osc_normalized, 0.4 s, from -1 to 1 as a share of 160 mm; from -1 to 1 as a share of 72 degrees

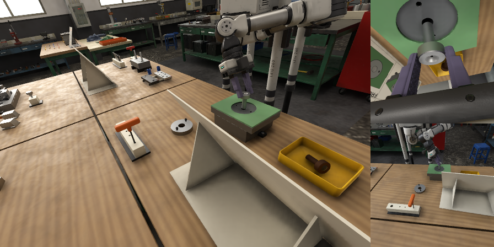R 527 252 141, 12 50 -86, -97 23 0, 35. Base. Camera 1045 574 429, -49 -66 -56, -75 65 -11

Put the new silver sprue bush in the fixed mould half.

[-0.002, 0.000, -0.055, 0.000, 0.000, 0.000, 1.00, 0.000, 0.000, 0.000]
